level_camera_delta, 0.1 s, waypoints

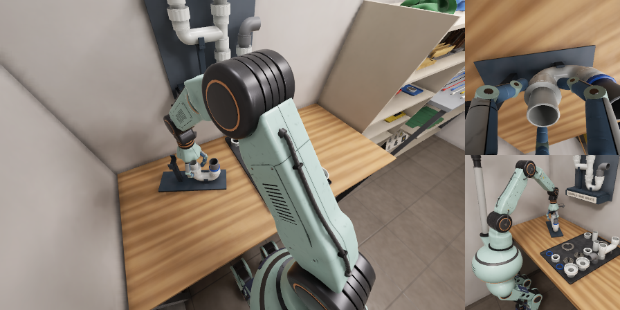R -170 591 412, 0 100 -1, 82 -1 -57, 56, tips 0 -35 146, 31 18 146, -33 18 147. Base. Camera 708, 0 78 63, 100 0 0

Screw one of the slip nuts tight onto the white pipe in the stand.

R500500500500500500512t500493500i505503500m496503500 B499500500
